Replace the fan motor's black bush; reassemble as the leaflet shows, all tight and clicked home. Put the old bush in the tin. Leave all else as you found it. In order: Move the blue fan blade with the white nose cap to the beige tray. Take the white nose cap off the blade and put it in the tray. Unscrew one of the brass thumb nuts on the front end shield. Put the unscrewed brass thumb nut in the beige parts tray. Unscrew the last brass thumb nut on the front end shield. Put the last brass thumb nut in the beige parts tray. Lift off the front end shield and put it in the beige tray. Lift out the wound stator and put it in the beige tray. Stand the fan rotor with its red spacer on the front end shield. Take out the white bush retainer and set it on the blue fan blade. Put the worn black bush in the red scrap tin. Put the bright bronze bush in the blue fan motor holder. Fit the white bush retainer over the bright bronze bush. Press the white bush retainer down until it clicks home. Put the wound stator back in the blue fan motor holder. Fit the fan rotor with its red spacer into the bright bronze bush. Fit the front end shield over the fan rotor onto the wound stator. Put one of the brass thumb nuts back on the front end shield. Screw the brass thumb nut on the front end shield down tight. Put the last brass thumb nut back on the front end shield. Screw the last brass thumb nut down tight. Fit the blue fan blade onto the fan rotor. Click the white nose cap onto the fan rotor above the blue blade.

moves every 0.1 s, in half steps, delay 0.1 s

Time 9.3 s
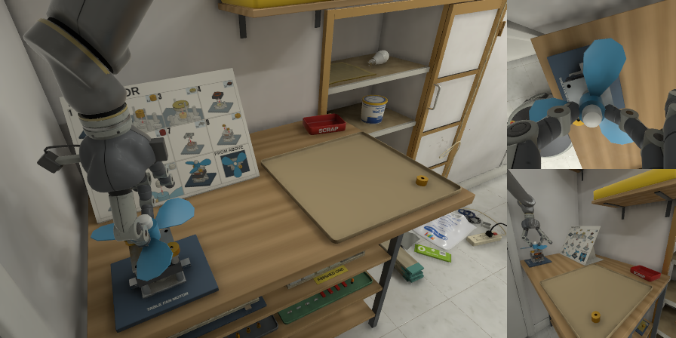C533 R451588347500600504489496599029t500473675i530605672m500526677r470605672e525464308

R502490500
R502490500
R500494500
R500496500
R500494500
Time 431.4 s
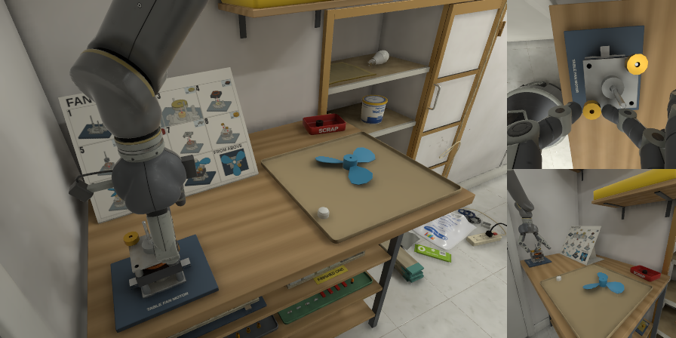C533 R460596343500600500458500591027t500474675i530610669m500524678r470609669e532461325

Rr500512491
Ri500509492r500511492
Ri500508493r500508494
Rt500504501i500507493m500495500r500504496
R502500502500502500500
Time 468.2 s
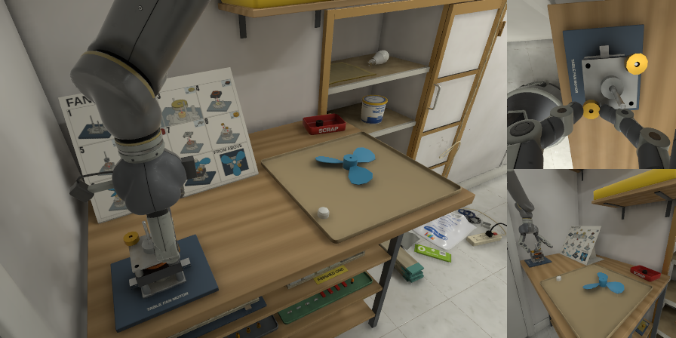C533 R460596344500600500489500599019t500477675i530619662m500520678r470619662e532461324

R500498498500606500500t500513495i500491506m500479491r500492506
R500498498500606500500i500493505r500492506
R500498498500604500500i500494504r500492505
R500498498500604500500i500492505r500492505
R500498498502598500500i500494504r500492505
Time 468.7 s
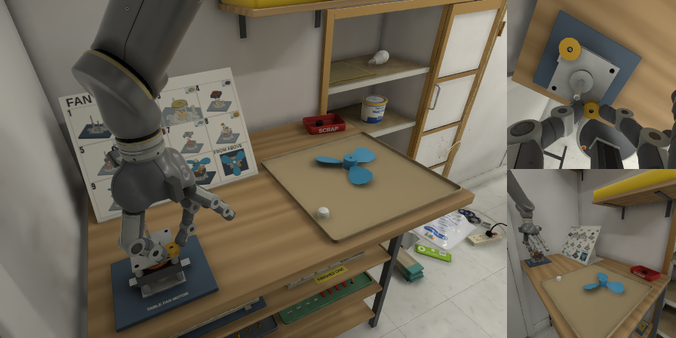C533 R461596344500600499579500561019t500478675i530607670m500520678r470608670e528461315

R498498498502560500500r500492505
R498498500500520500500i500497501r500492504
Ri500499500m500478491r500495502
hold
Rt500510497i500499501m500483494r500498501
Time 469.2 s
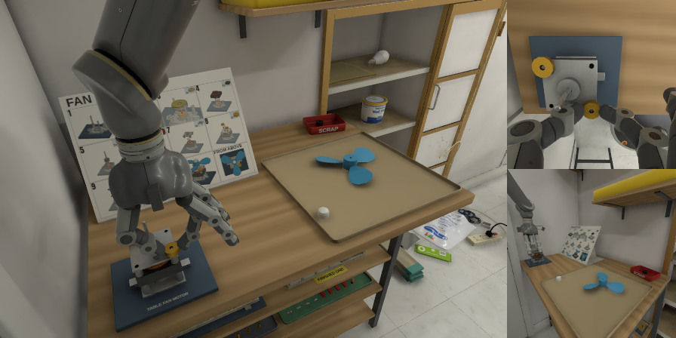C533 R461596344500600500593500537019t500478675i530603673m500520678r470598675e527461311

Rt500503499i500499501m500494498r500501500
R500498498500488500500t500499500i500499501m500501500
R500500498500450500500t500498500m500502500
R500500500500412500500t500497500m500502500
R500500502500396500500
R500498502500394500500
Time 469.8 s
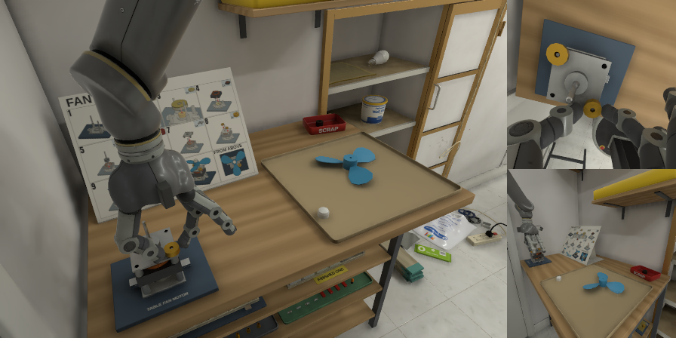C533 R460596343500600500566500575025t500476675i530602674m500524678r470599675e529461316

R500500500500394500500e517500543
R502500500500394500500
R502500502498394500500t500501500
R500500500498402500500t500499500i500507496r500507496
R500500500500440500500i500512492m500501499r500515491
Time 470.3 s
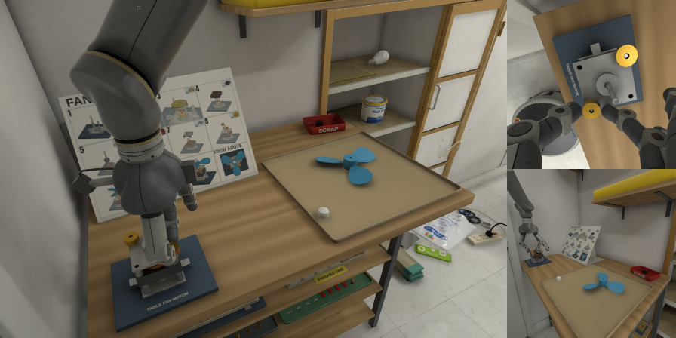C533 R460596344500600500470500596026t500475675i530602674m500524678r470599675e533462327

Rm500501500r500516490
Ri500506495r500515490
Ri500514489r500512491
Rt500503501i500515488m500496500r500510492
R502500500m500495500
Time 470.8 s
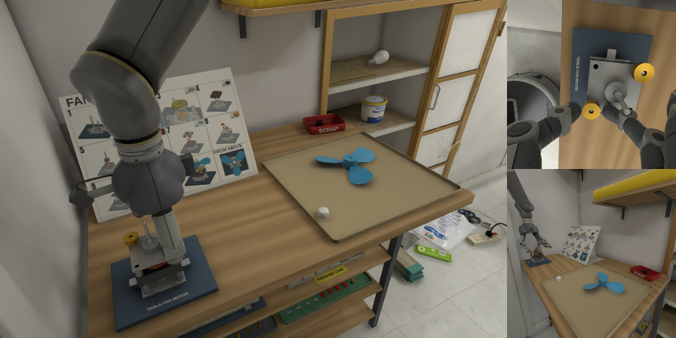C533 R460596343500600500455500589028t500474675i530614666m500525678r470620661e533462327

R502500500500504500500t500504501m500495500
Rt500501500m500499500
R502500500500510500500t500505498i500500499m500491497r500499501
R502500500500548500500t500510495i500496503m500483493r500495505
R500500500500586500500t500514495i500492507m500478491r500492507
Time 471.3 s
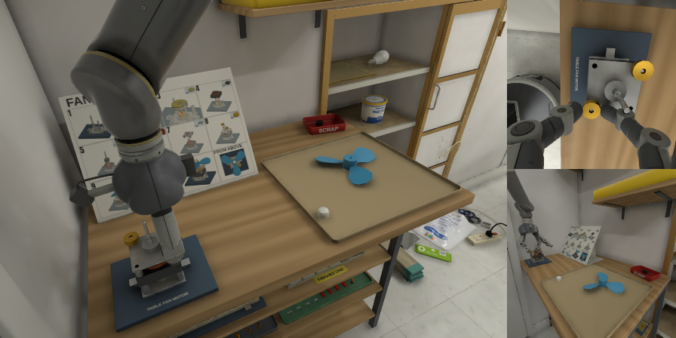C533 R461596344500600500464500593021t500477676i530622660m500521678r470624657e532461326

R500498500500602500500t500513495i500492506r500492507
R500498500500606500500t500513495i500494504r500492506
R500498500500606500500i500495504r500491506
R500498500500606500500i500493505r500493505
R500498498502606500500i500492505r500492505
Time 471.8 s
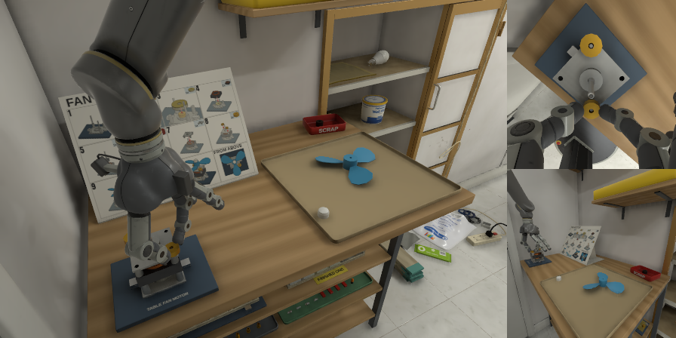C533 R461596344500600499558500581019t500478675i530611668m500520678r470611668e529461316

R500498498502596500500i500496502m500479492r500492505
R500498500500558500500
R500498500500520500500i500498501r500494503
Ri500495502
Ri500494503r500496502
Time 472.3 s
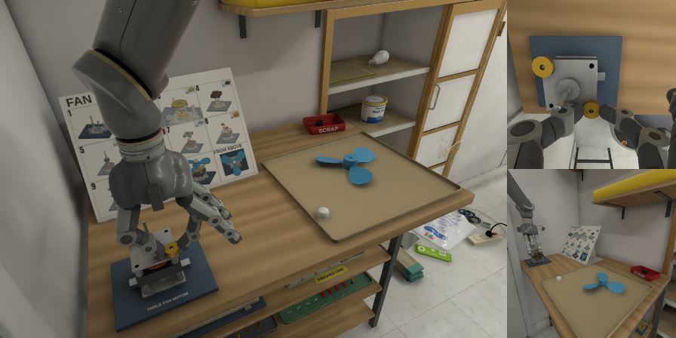C533 R461596344500600500593500536019t500478675i530604672m500520678r470602673e527461311

Rt500510497i500498501m500484494
Rt500503499i500503499m500494498r500501500
R500500500500490500500t500499500i500504498m500501500r500502499
R500500500500452500500t500498500m500502500
R500500500500414500500t500497500m500502500e514496537
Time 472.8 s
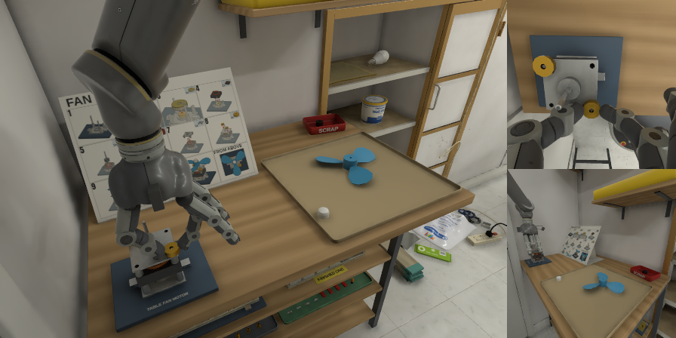C533 R461596344500600500590500545022t500477675i530603673m500522678r470601674e527461313

R502500500500396500500
R502498502500394500500
R500500500500394500500
R500500500500394500500i500506496m500501500r500507496
R500500500498396500500i500509495r500510494
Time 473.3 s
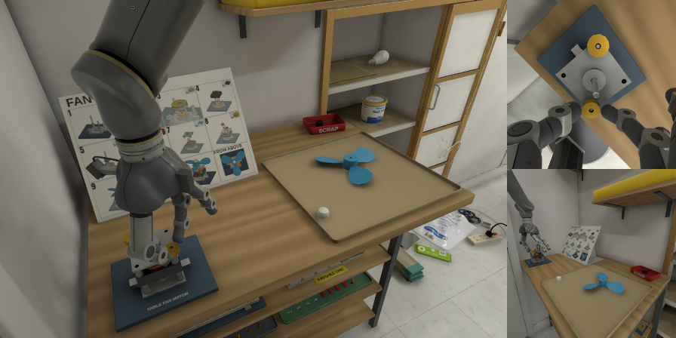C533 R461596343500600500511500599026t500474675i530604672m500523678r470602673e531461323

R500498500498402500500t500499500i500514491r500515490
R502500500500440500500i500513491m500501500r500514490
R502500500500482500500i500507494r500512490
R500500498500498500500i500505496r500509493
Ri500505495
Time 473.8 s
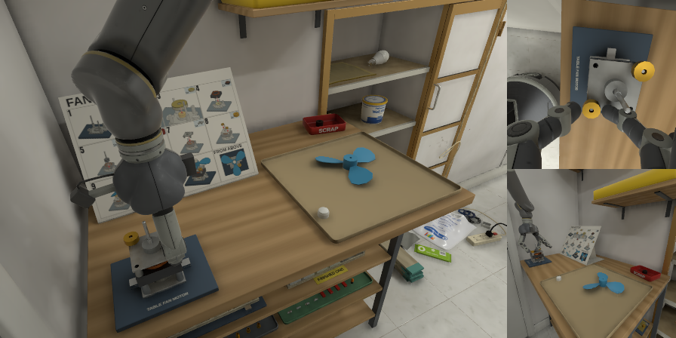C533 R461596344500600500455500589028t500473675i530619662m500525678r470620661e533462327

Rt500503501i500505496m500495500r500504497
R500500500500502500500t500504501
Rt500504500m500495500
R500498500500502500500t500501499m500498499
R500498500500510500500t500505497i500498502m500490496r500498502
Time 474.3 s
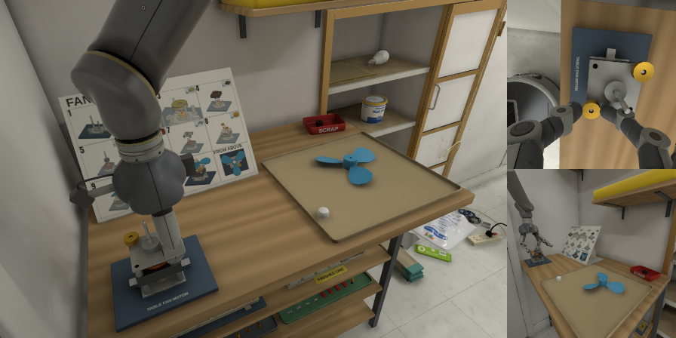C533 R460596343500600500456500590022t500476676i530625657m500522679r470625657e533462327

R500500500500546500500t500511496i500494505m500482493r500494505
R500500500500586500500t500513495i500492507m500478491r500491508
R500498500500604500500i500492507r500492507
R500500498500606500500t500513496i500492506r500492506
R502500498500606500500i500492506r500492506e490498472
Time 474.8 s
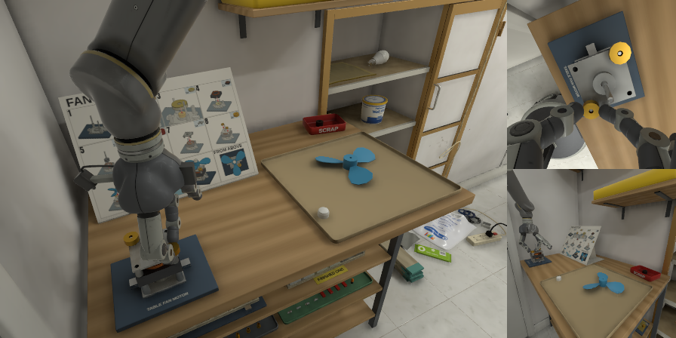C533 R460596344500600500520500598017t500479674i530617664m500520678r470617664e530461320

R504502499500606500500t500509497i500493505m500482493r500493505
R503508496500606500500t500503499i500494504m500491497r500499500
R501510492500598498500t500501500i500497502m500491497r500502498
R499510492500560498500
R499510492498520500500t500502500i500498501m500489496
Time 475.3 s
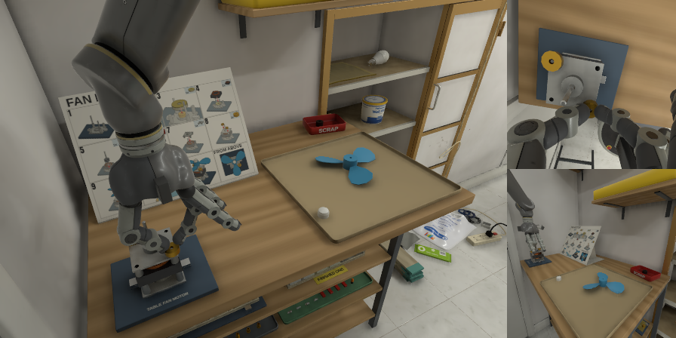C533 R461595345500600501591500541005t500486672i530608670m500514675r470605672e527461312

Rt500503500m500487496r500505497
Rt500503499i500497502m500487495
Ri500497502r500505496
Rt500499500i500503498m500493497r500505496
R497512491500496500500t500492503i500511492m500503501r500510493
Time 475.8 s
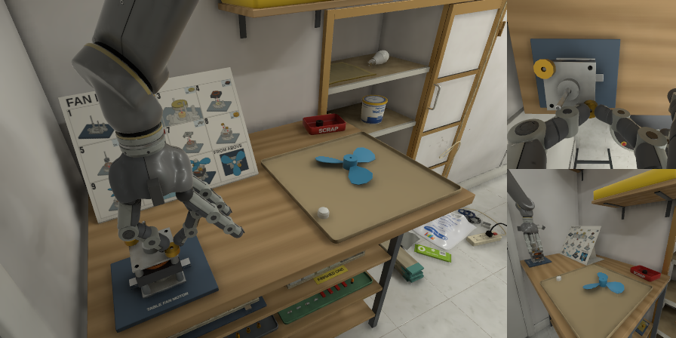C533 R461595345500600500593500537005t500486672i530605672m500514676r470608670e528460312

Rt500488503i500513491m500510502
R499510492498488500500t500486504i500513490m500511503r500519485
R501510492498452498500t500486503i500511491m500512503r500513489
R503510494498412500500t500494502m500512504
R500504500500396502500t500498500
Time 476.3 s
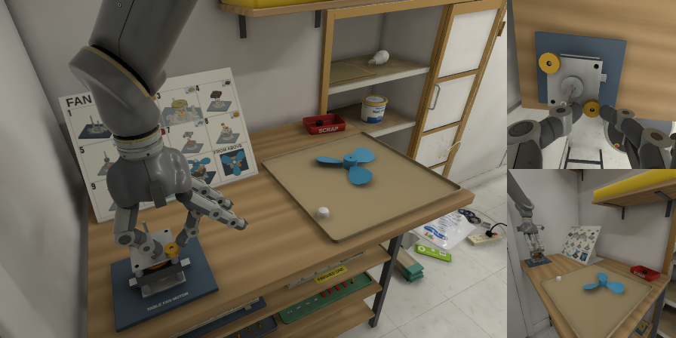C533 R460596343501600500580500560029t500473676i530622660m500525678r470622660e528461315

R502498502500394500500t500501500m500500501r500504497
R500498500500394500500m500497499
R500500500500394500500m500496499r500502498
R500500502498394500500
R500498502498404500500
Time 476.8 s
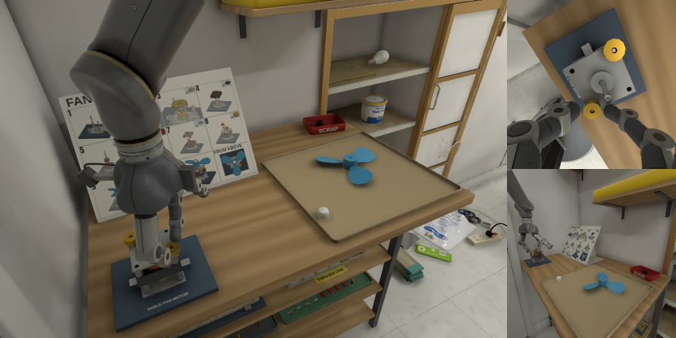C533 R460596343500600500489500599030t500472676i530625657m500526678r470625657e532461324

R500500500500442500500
R502500498500480500500
hold
hold
R502500500500502500500t500505500m500495500
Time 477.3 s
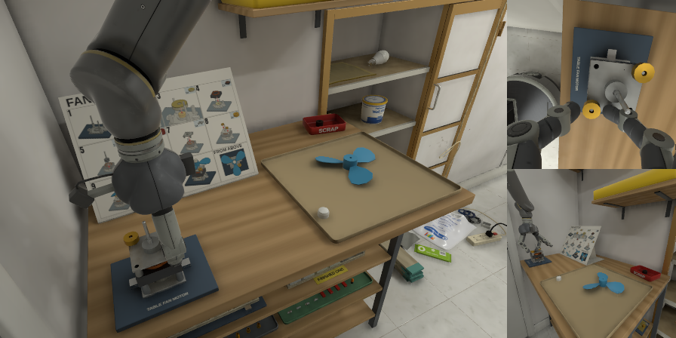C533 R460596343500600500454500589030t500473676i530625657m500525678r470625657e533462327

R502500500500504500500
Rt500505500m500495500
R500500500500510500500t500501499m500497499e501500504
R500500500500548500500t500506498i500497503m500489496r500496504
R502500500500586500500t500511495i500493506m500481492r500493506
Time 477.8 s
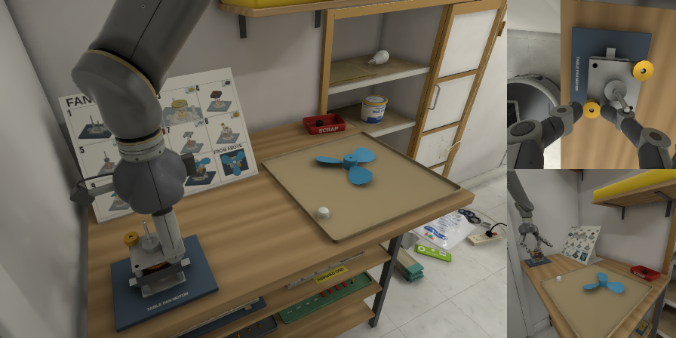C533 R461596344500600500463500593023t500476676i530625657m500522678r470625657e533461326

R500500498500602500500t500514495m500479492r500493506
R500500498500606500500t500514495i500492506m500480492r500492506
R500502498500606500500i500492506r500492506
R500502498500606500500t500511496i500492506m500482493r500492506
R500506498500606500500t500505499i500492505m500491498r500492505
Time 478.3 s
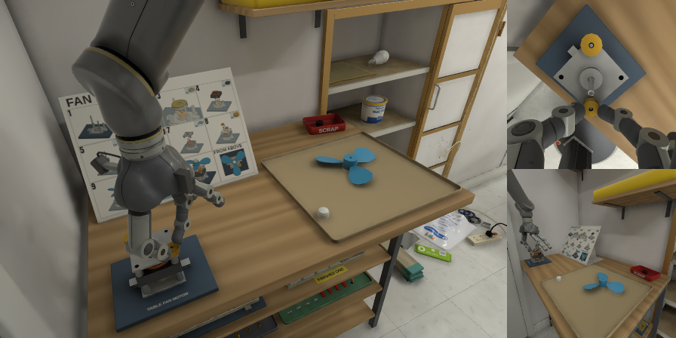C533 R461595344500600500557500582008t500483673i530614666m500515675r470614666e529460317

R499510496500598500500t500501500i500493504m500492497r500493504
R499510496500560498500t500502500m500491497
Ri500494503m500489496r500494503
R499510494500502500500i500493504r500493504
Ri500492504m500490497r500492504
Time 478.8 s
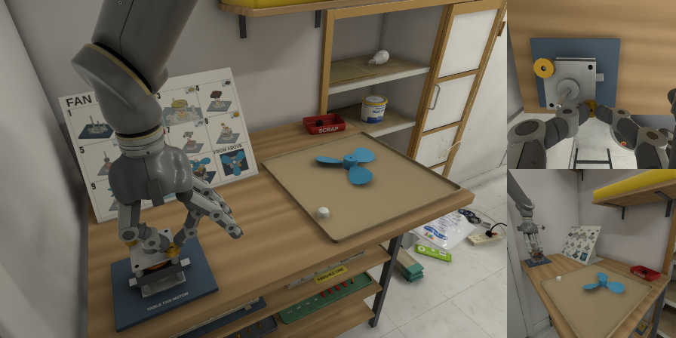C533 R461595344500600500593500537005t500486672i530604671m500514675r470604672e527460311

Rt500501500i500493504m500491497r500493503
Rm500492497
R499512494498500500500t500493502i500505498m500501500r500505497
Rt500479503i500517490m500517502r500520489
R499508494t500470504i500522486m500527503r500521487
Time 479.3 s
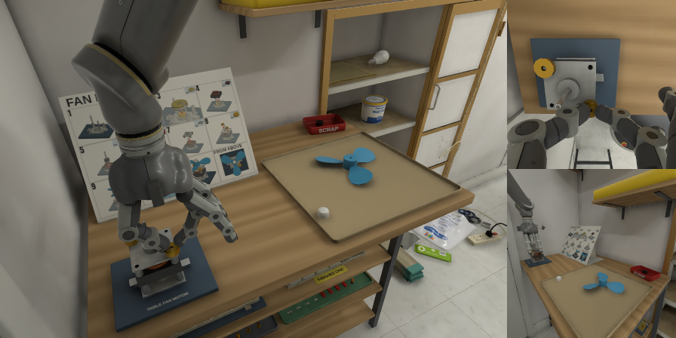C533 R461595344499600500593500537005t500486672i530600675m500515675r470599674e527460311

R501502494t500468504m500530503r500520486
R500482500i500514489m500519501r500513490
R502468502500498500500t500491500m500507500
R506464503
R509466508500496498500e517476509
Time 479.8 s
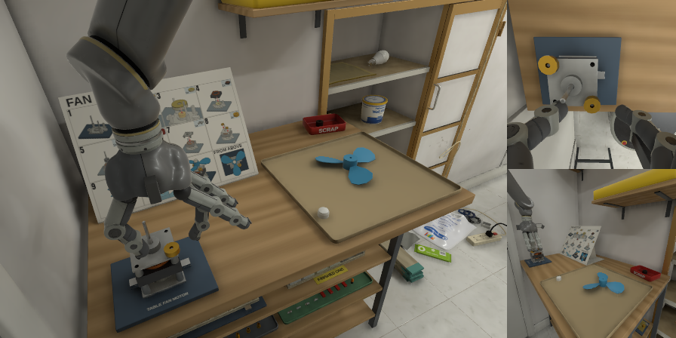C533 R461591343500600500593500537066t500454676i530623658m500544678r470625657e529457310

R525474522500492498500e521474520
R542482539500488500500e524472524
R558490554500484500500
R571494564500480498500
R578498569500478498500
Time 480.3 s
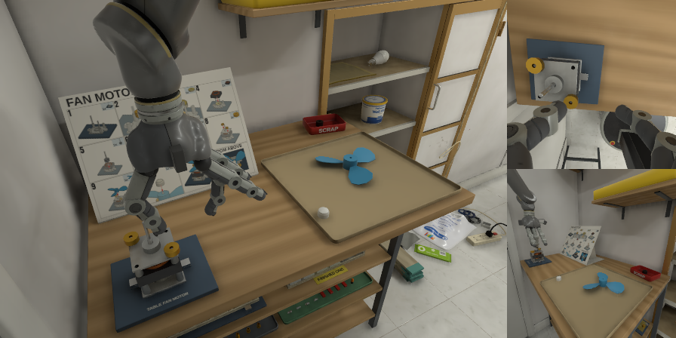C533 R472586353500600501588499547066t500454676i530624657m500544678r470625657e536449318

R580500572500478500500
R579502573500478498500
R579504573500478498500
R580506572500480498500
R580506572500480498500
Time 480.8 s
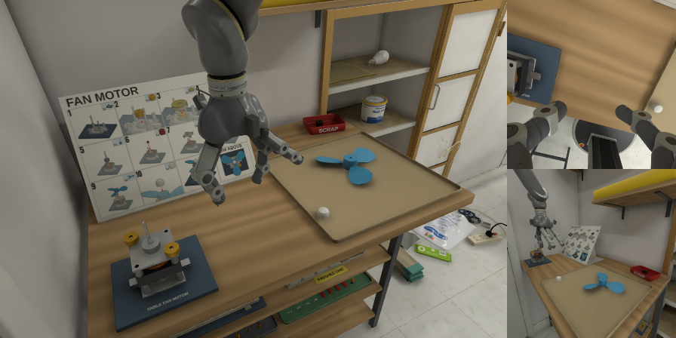C533 R494586373501600501576499565066t500454676i530624657m500544678r470625657e547445331

R580508572500478498500
R580510572500478500500
R578512571500478500500
R579512573500478498500e548506552
R580512572502480498500e548508552
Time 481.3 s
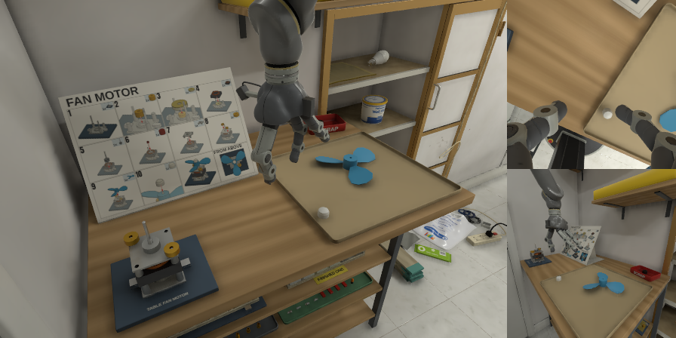C533 R516589393501600501560498580066t500454676i530624657m500544678r470625657e560445346

R580514572502480500500
R578516571500478500500
R580518572500478500500
R578520571502480500500
R576520569502480500500
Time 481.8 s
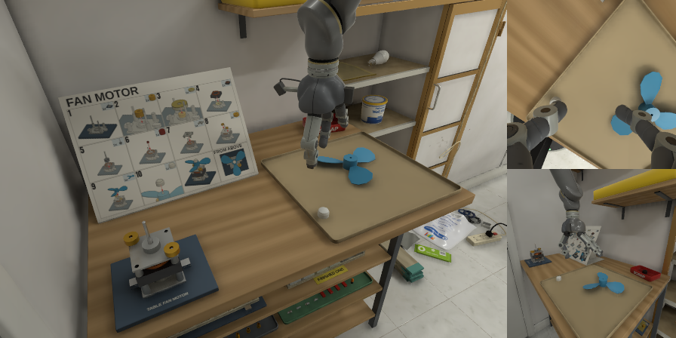C533 R538593413501600502542497591066t500454676i530624657m500544678r470625657e574449359

R576524569502478498500
R572528566502480498500
R562530555502482500500
R552530545502484500500
R539530535502488500500
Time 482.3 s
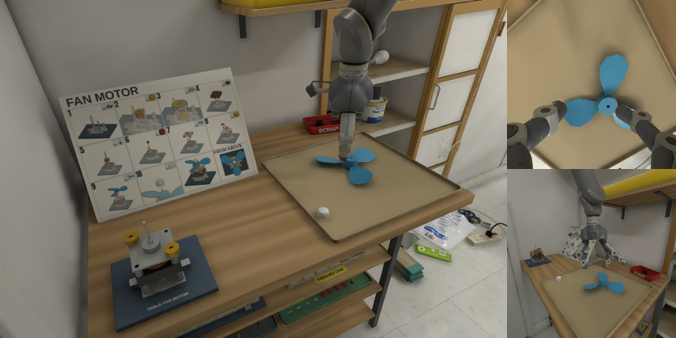C533 R557601430501600504523496597066t500454676i530624657m500544678r470625657e586458369

R526530524500492500500
R514524512500494500500
R505516505
R500508500502498500500
hold
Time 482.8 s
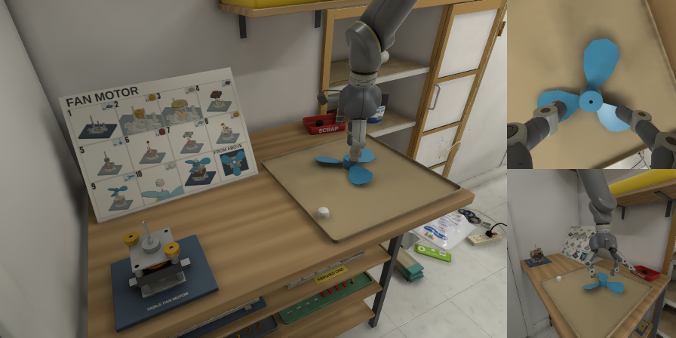C533 R562607434501600504517496599066t500454676i530624657m500544678r470625657e588463373

hold
hold
R500506500t500504500m500496500
R500514500500498500500t500505500m500495500
R500520500t500505500m500495500
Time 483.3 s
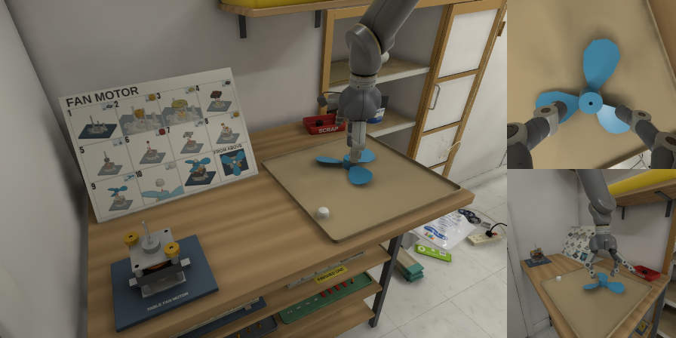C533 R562609434501600504516496599061t500456676i530624657m500541678r470625657e588464373

R500524502500498500500t500505500m500495500
R500522500t500506500m500495500
R500516500t500506500m500495500
R500508500t500506500m500495500
Rt500506500m500495500
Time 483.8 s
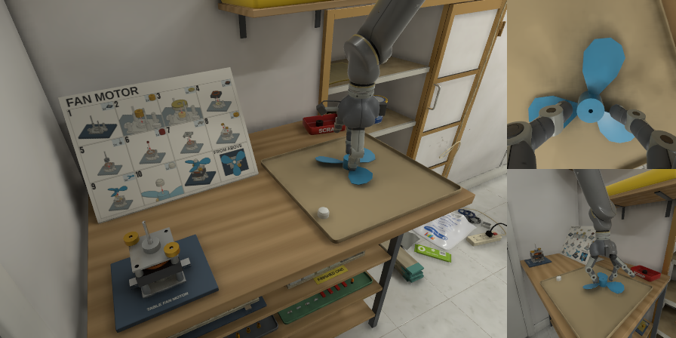C533 R562614435501600504515496599048t500463676i530624657m500534678r470625657e588468375

Rt500506500m500495500
Rt500506500m500495500
Rt500506500m500495500
Rt500506500m500495500
Rt500501500m500495500
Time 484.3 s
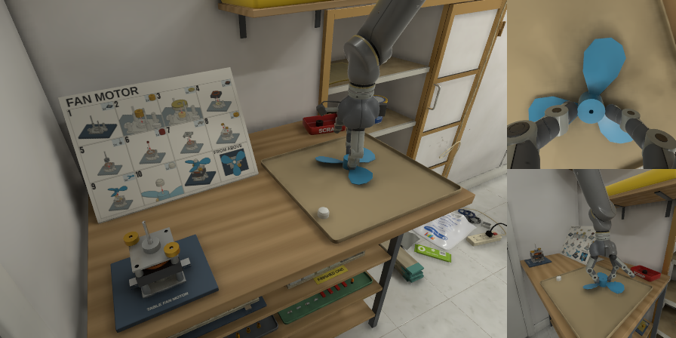C533 R562613435501600504515496599034t500470677i530624657m500527679r470625657e587468375

Rt500504498m500494498
Rt500511496i500495505m500484494r500496503
Rt500518494i500493506m500476491r500492506
Rt500519494i500493506m500475490r500492507
Ri500492506m500475491r500492506
Rt500515495i500492506m500478492r500492506
R500494500t500509497i500492506m500487496r500492506
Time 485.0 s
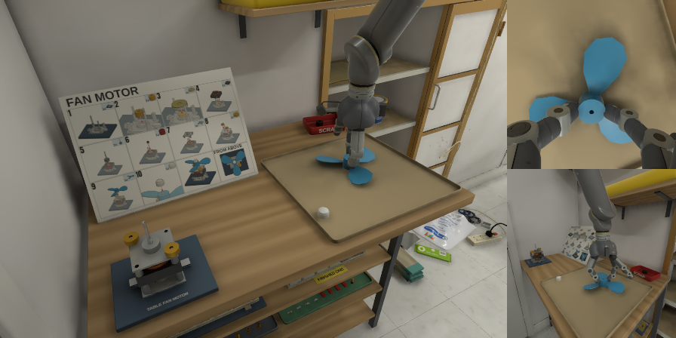C533 R562614435501600504515496599030t500472676i530616665m500526678r470615665e588468375

R498486498t500508498i500492505m500488497r500492505
R487478490i500492505r500492505
R475470480500498500500i500493504
R457464467500496500500i500493504r500494504
R442464454500496500500
